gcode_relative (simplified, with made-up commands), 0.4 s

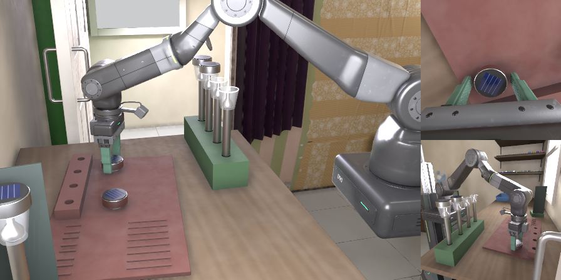R 726 -227 30, 0 0 -100, 23 97 0, 70. Camera 628 818 527, -14 -91 -39, -99 14 1

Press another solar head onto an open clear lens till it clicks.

G91 G1 X-0.3 Y-0.4 Z-0.8 A0.0 B0.0 C0.0 S41.0
